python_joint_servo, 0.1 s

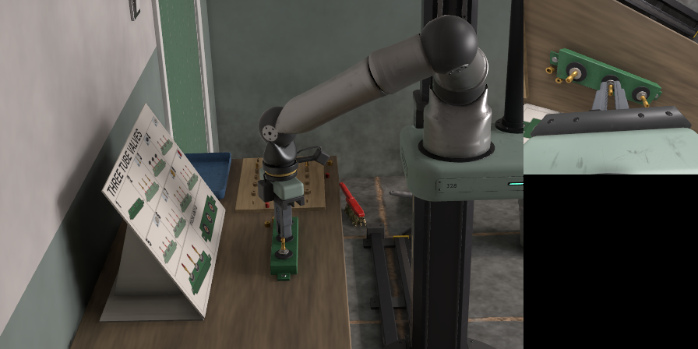R joints 7 61 -68 118 71 59 129, 275 -377 47, 0 0 -100, 90 45 0, 11. Torso joints 522. Base. Camera 1824 -294 893, -90 -7 -42, -5 100 -6
arm.servo_j([0.121, 1.057, -1.188, 2.067, 1.242, 1.024, 2.257])
arm.gripper.move(0.011)
torso.move(0.522)
base.move(0.000, 0.000, 0.000)

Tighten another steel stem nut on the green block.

arm.servo_j([0.123, 1.058, -1.185, 2.067, 1.243, 1.022, 2.257])
arm.gripper.move(0.026)
